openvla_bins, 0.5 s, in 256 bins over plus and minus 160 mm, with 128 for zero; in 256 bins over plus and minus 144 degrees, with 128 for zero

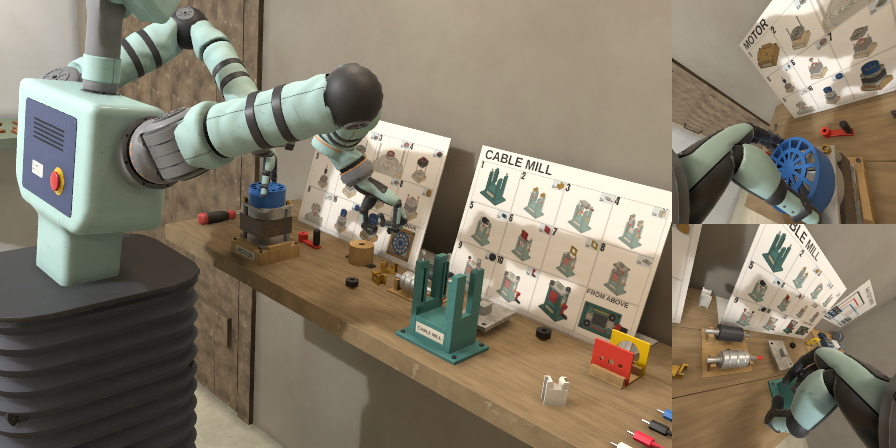R 87 19 1418, -6 95 32, 98 12 -18, 9, tips 14 24 91, 14 55 92, 5 36 62. L -152 -82 1656, -5 94 32, -10 32 -94, 81, tips 13 10 104, 19 -89 104, 3 -88 106. Base. Camera 612, 6 -95 -32

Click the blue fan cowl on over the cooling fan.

128 128 128 128 128 128 29 128 128 128 128 128 128 128 128 128 129 106 121 128 128 128 255 128 129 129 127 129 128 128 128 128 128 128 128
